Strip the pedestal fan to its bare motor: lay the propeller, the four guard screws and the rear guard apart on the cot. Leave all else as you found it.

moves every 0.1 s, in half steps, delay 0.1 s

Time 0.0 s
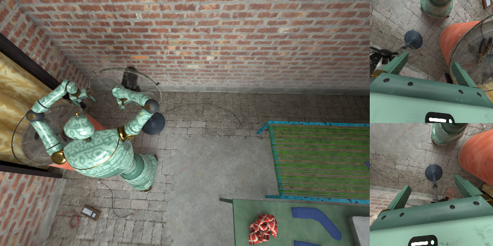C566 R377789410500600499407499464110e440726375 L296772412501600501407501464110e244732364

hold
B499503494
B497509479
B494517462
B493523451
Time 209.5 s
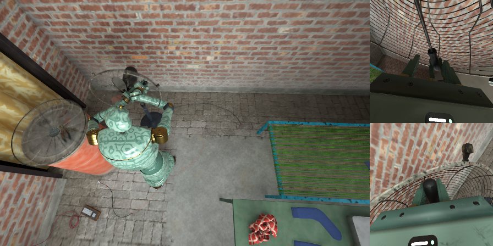C566 R403790476520534592558571461026e455807416 L383799465565491575470406515058e285822392

L500498497
R500498497
hold
hold
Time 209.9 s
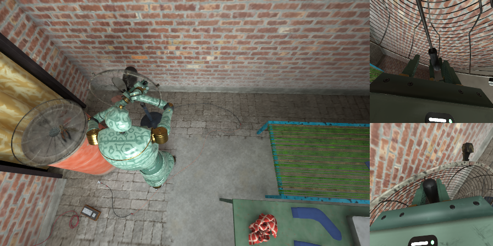C566 R403790476519535592558572461026e454807416 L383799465565491575470406514058e285822392

hold
hold
R501498498
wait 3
L493526490505496514534
L485554479512490528500
L484568478515488533500
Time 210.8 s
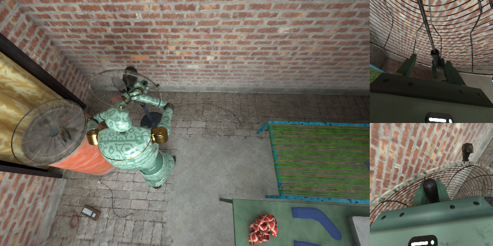C566 R403790476519535592558572461026e455807416 L382805463563494577480403510092e283823390

R501498498 L487574481515488533500
L490580483515490533500
L490578483514490532500e499520477
L489578482514488532500e502520477
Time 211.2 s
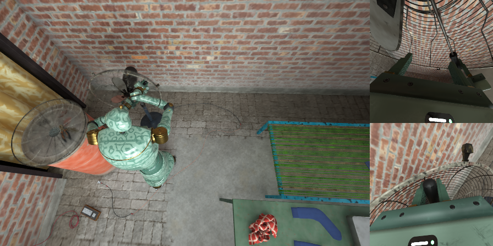C566 R403790476519535592558572461026e455807416 L379820460558500581501400499092e282827386

L489578482515488533500e506524475
L490578483515488533500e509526474
L490578483514488532500
L489578485514488532500
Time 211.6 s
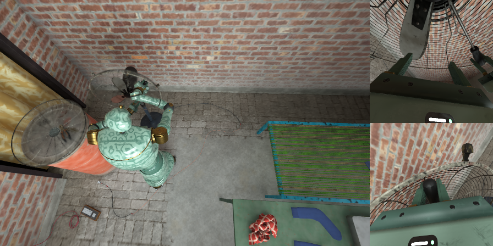C566 R403790476519535592558572461026e455807416 L377839456549504587529405488092e284833379

L487576483515490533500
L489576482515490533500
L489576482515488533500
L487572483514488532500e521522485
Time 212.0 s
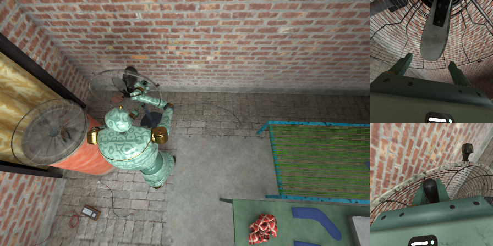C566 R403790476519535592558572461026e455807416 L374856453540505592553418481092e288839373

L489566485514488532500e521518488
L485556489515488533500
L486542492512488534500
L484528495505490534500
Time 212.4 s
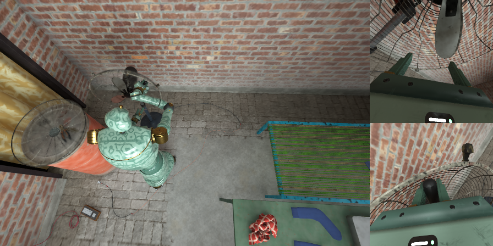C566 R403790476519535592558572461026e455806416 L371868450530504595574436479092e292842371

L483516500495492534500
L481500506490494535500
L480486510489494536500
L479478512490494537500
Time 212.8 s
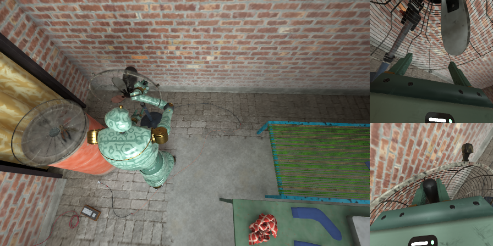C566 R403790476519535592558572461026e455806416 L367869451522516596589456487092e291841372

L477474511490494537500e489484522
L477472511490494537500e492484524
L478472514491494536500e499486522
L476472512490492535500e503490520
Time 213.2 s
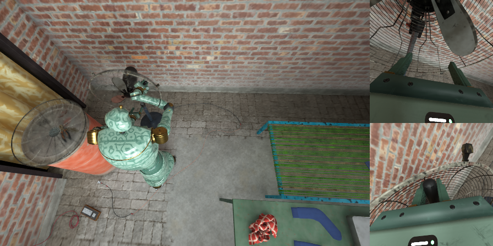C566 R403790476519535592558572461026e455807416 L362863454512527596598482493092e289838376

L477470511490492535500
L477470511490494537500
L478470514490494537500
L476470512491492536500
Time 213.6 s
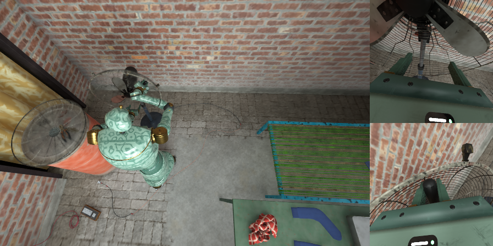C566 R403790476519535592558572461026e455807416 L357857457498536593600509499092e290836381

L476468512491492536500
L477470511490494535500
L476468512490494535500
L475468511491492536500
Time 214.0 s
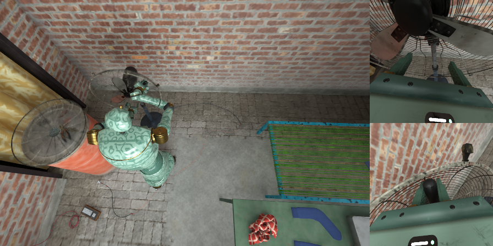C566 R403790476519535592558572461026e455807416 L351851459483540590594535502092e294835385

L476468510491492536500
L477466511491494536500
L477466511490494537500
L475468511490492537500
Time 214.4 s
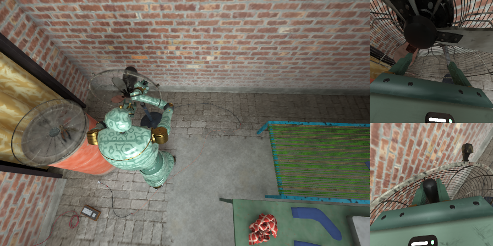C566 R403790476519535592558572461026e455807416 L347845462469540586583556503092e297835387

L477466511491492536500
L477466511491494536500
L478468514491492533500
L484480523490490520500
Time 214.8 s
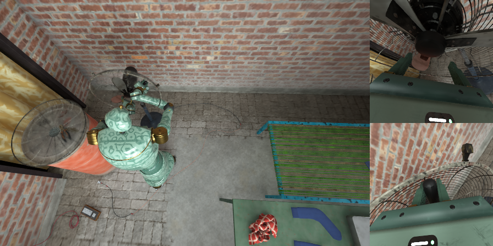C566 R403790476519535592558572461026e455807416 L341837465452535581562579502092e303834392

L494492532490488507500
L498500533494492501500
L499498529
L499500514
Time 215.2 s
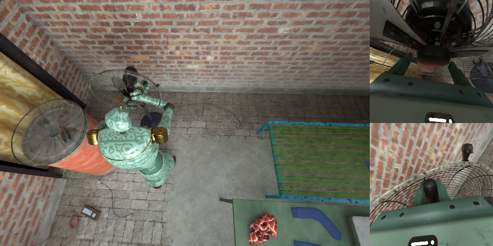C566 R403790476519535592558572461026e455807416 L340836472447537576559581502092e308831396

L499498504
hold
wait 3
L501500498
L502500497
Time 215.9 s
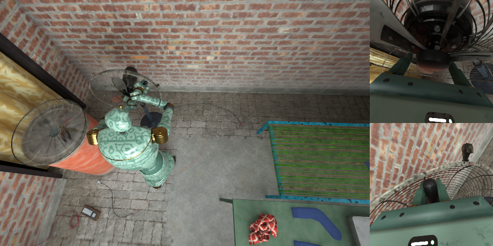C566 R403790476519535592558572461026e455807416 L340836472447537576559581502092e307831397

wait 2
L500498500
hold
L500498500500500500474
hold
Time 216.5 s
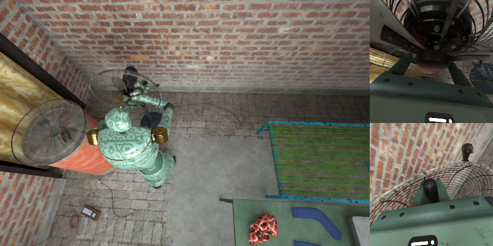C566 R403790476519535592558572461026e455807416 L340836472447537576559581502092e308831397

hold
L500498497
hold
L500498497500498500493
L500498497500498500504
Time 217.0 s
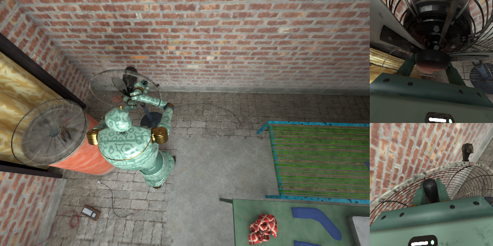C566 R403790476519535592558572461026e455807416 L340836472447537576559581502072e308831397

hold
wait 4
R502504497498502503500
R505510496495504506500
R505512496494504508500
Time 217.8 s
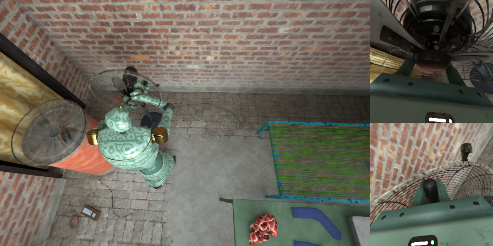C566 R404791476520537591556572459026e454808416 L340836472447538576559581502072e308831397

R504512495495502506500
R505512496495502506500
R505512496495504506500
hold
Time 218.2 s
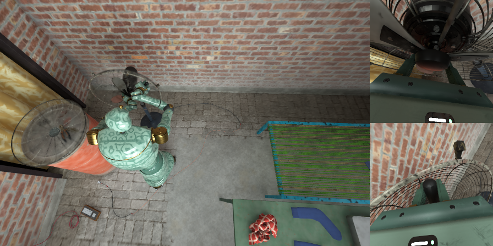C566 R405794475520541589551573455026e454810415 L340836472447538576559581502072e308831397

R500500497499502502500
R501498498
hold
hold
R500498497
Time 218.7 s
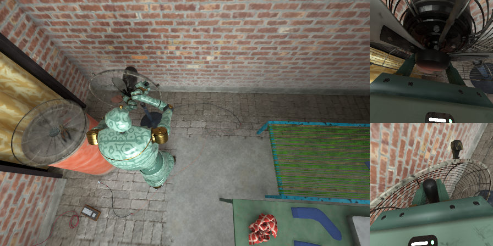C566 R405794475520542589550573454026e453811415 L340836472447538576559581502072e308831397

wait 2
R498498496497502500500
R499500494494502501500
R499500494494502501500
hold
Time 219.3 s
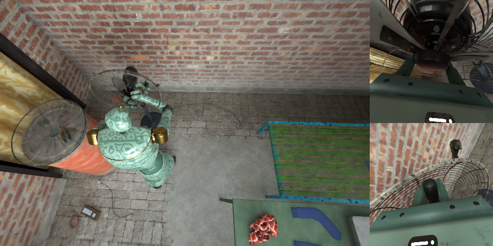C566 R405794475521545587549572451026e451812414 L340836472447538576559581502072e308831397

R497500498
R494502498
R494502498
hold
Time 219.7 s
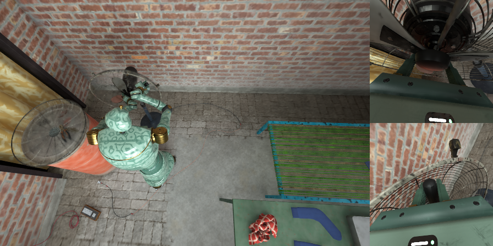C566 R404795475521545587549572451026e450812414 L340836472447538576559581502072e308831397

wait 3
R497500500
R500498500
R498500499
R498500499
hold
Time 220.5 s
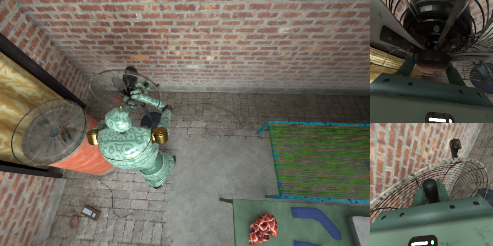C566 R404795475521545587549572451026e451812414 L340836472446538576559581502072e308831397

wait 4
R500498500
Re505492504
R500496500
hold
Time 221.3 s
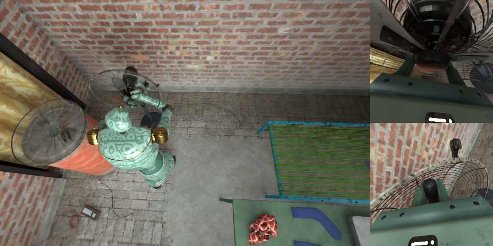C566 R404795475521545587549572451026e451811415 L340836472446538576559581502072e308831397

R498498499
R497500498
hold
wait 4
R498498499510494500500
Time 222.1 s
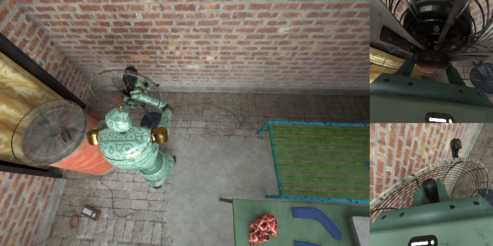C566 R404795475521545587549572451026e451811415 L340836472446538576559581502072e308831397

R496496499521486498500
R496496499524482498500
R496496499524482498500
R494494498524482498500
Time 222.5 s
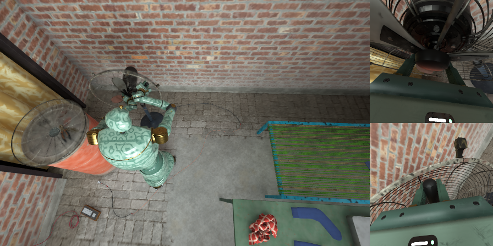C566 R404794476513532594553578466026e460808415 L340836472447538576559581502072e308831397

R494494498522482496500
R496496499514486498500
R497498498
hold
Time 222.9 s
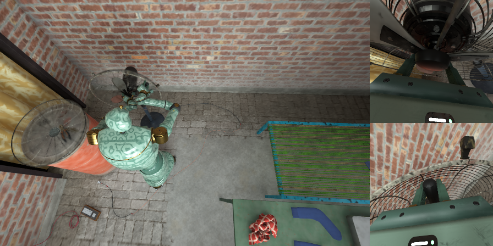C566 R404793476505521598556580480026e469805414 L340836472447538576559581502072e308831397

hold
hold
R497498498511492498500
R496496499518488499500
R494496498521486498500
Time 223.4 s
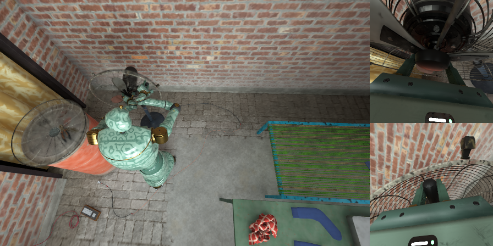C566 R404793476503517598557581484026e471805413 L340836472446538576559581502072e308831397

R494494498520484497500
R494496498514488498500
hold
hold
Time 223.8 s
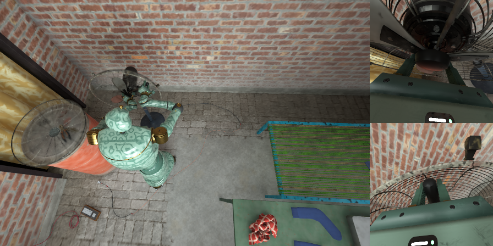C566 R403793476497509600558581495028e475803412 L340836472446538576559581502072e308831397

hold
hold
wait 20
R497500498494504501500
R500502497484512501500
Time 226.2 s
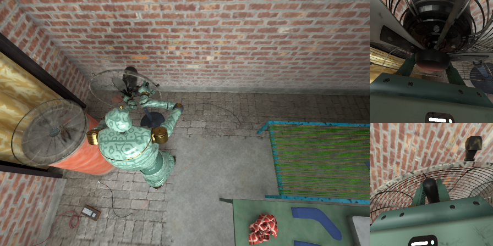C566 R403793476498511599558581492028e474804413 L340836472446538576559581502072e308831397

R500504497479514502500
R500504497476516502500
R500504497476518502500
R500504497476518502500e445512507
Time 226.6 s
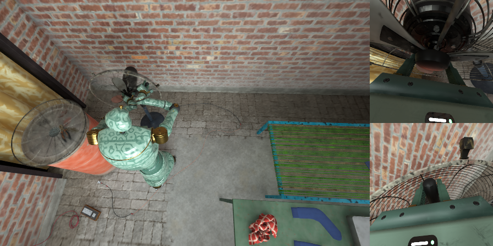C566 R404794475510527596556578472028e464807414 L340836472446538576559581502072e308831397

R502506497476518502500
R504506495476518502500
R504502495484512501500
R502498497
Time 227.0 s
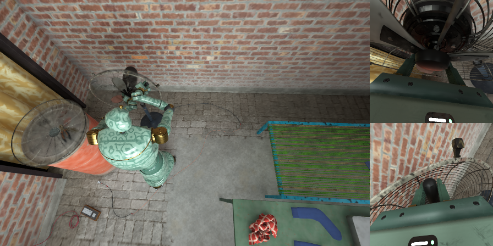C566 R404794475519541589551574455027e456810415 L340836472446538576559581502072e308831396

hold
hold
R501498498
R498500499
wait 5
R500498497506496499500
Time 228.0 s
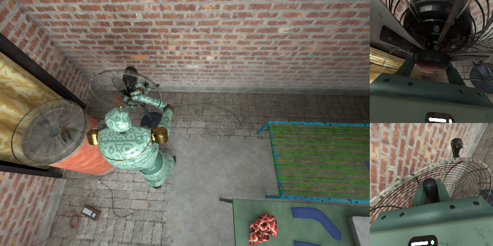C566 R404794475520542589550573454027e454810415 L340836472446538576559581502072e308831396

R500496497511492498500
R500496497508494499500
hold
hold
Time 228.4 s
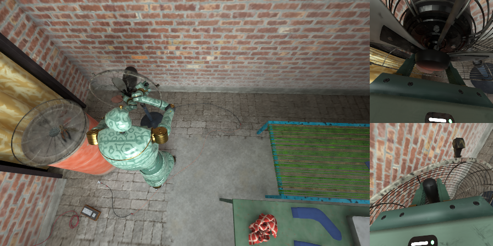C566 R404794475517537591552576460027e458809415 L340836472446538576559581502072e308831396

hold
R500500497
hold
R498500496
hold
hold
R498500499
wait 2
R500498497
R501498498
R501498498
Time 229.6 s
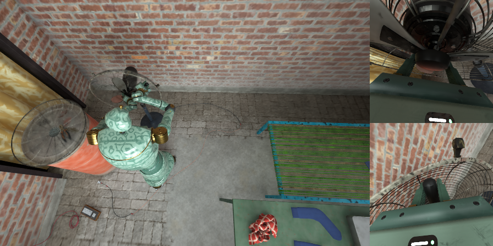C566 R404794475517537591552576460027e457809415 L340836472446538576559581502072e308831396

hold
hold
hold
R500500497
R497500498
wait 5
R501498498
hold
hold
R501498498
hold
hold
R500498497
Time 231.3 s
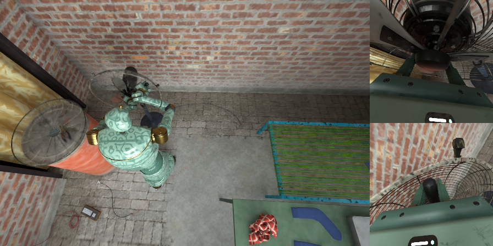C566 R404794475517537591552575460027e457809415 L340836472446538576559581502072e308831396

R497500498
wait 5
R500500497
R501498496
hold
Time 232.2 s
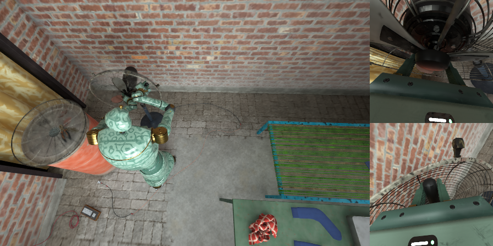C566 R404794474517537591552576460027e457810415 L340836472446538576559581502072e308831396

hold
hold
R498500499
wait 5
R497498498508492499500
R496498499517486497500
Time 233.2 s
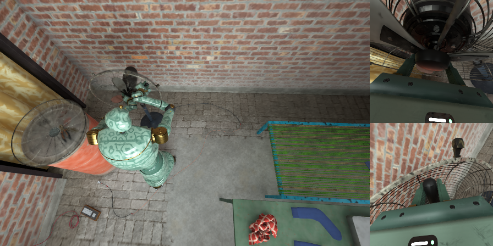C566 R404794474517537591552576460027e457810415 L340836472446538576559581502072e308831396

R496496499521484498500
R496496499520484497500
R494496498520484497500
R494496498521484498500
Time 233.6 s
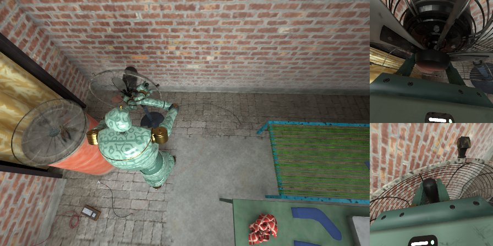C566 R403794475506522597556580478027e469806414 L340836472446538576559581502072e308831396

R494494498522484496500
R494494498521484495500
R494496498515488496500
R496498499508492499500
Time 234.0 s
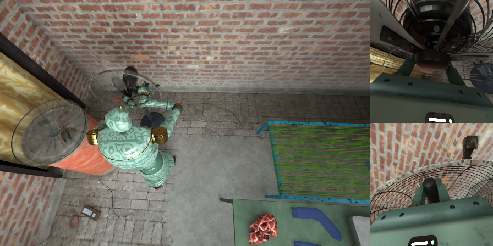C566 R403793475497509600558581494028e475804412 L340836472446537576559581502072e308831396

hold
hold
R495498496
hold
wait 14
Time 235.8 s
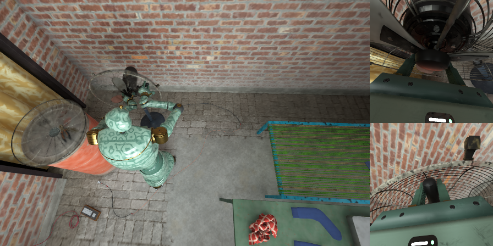C566 R403793475496508600558581496028e475803412 L340836472446537576559581502072e308831396

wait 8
R491500499506494499500
R488502499508494499500
hold
hold
R488504499
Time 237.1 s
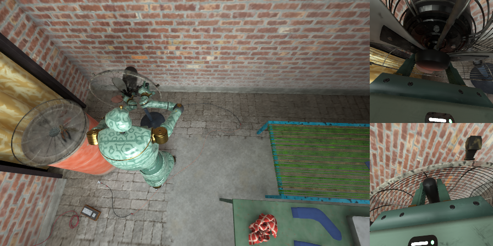C566 R403793475496505600559581498028e476803412 L340836472446537576559581502072e308831396

hold
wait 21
R492506497490504500500e485500507
R497506498476514502500e462508512
R498506499469518502500
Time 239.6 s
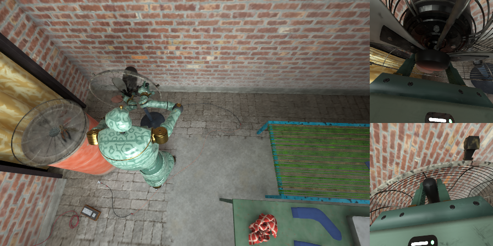C566 R403793475500511599558581491028e474803413 L340836472446537576559581502072e308831396

R500506497469522502500
R501506496468522504500
R502506497466524502500
R504506495466524502500
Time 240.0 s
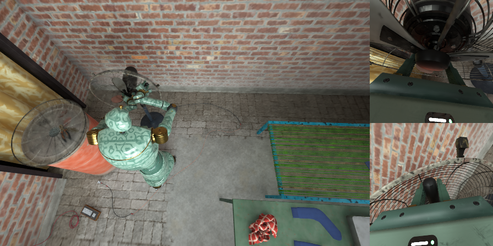C566 R404794474514534593554576464028e462808415 L340836472446537576559581502072e308831396

R503506492469524502500
R502504494469524502500
R501502496471520499500e371536466
R502502504487504498500
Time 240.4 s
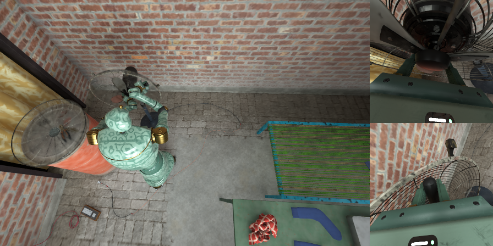C566 R404795474529556578544565438026e434816411 L340836472446538576559581502072e308831396

R501504513506488499500e532498506
R502502521514480498500e577482519
R499498522514480498500
R498498513510488497500
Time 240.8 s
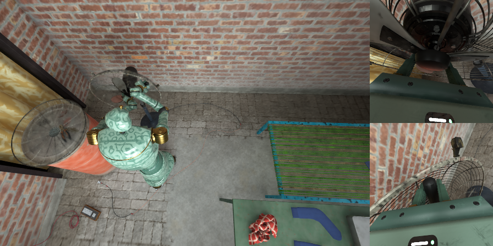C566 R404795477520551584549569446026e442815412 L340836472446538576559581502072e308831396

hold
hold
R500500497500500497500
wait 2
R501498498
